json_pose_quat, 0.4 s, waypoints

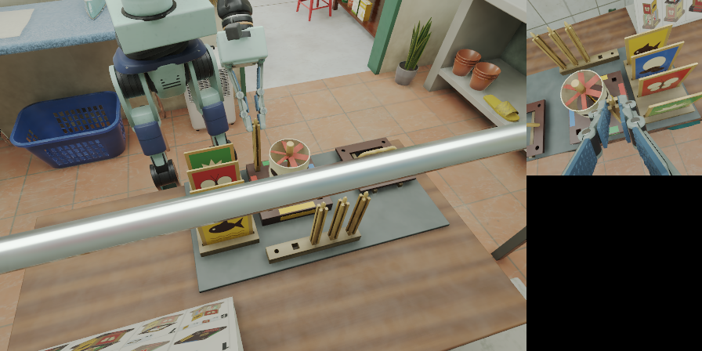R 500 108 990, 63 -11 -77, -18 -98 0, 15. Camera 978 -85 1434, -58 26 -77, 42 91 -1
{"arm": {"position": [0.500, 0.108, 0.990], "rotation": [0.029, 0.936, -0.086, 0.341], "gripper": 0.015}}

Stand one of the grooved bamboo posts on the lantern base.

{"arm": {"position": [0.500, 0.108, 0.981], "gripper": 0.000}}
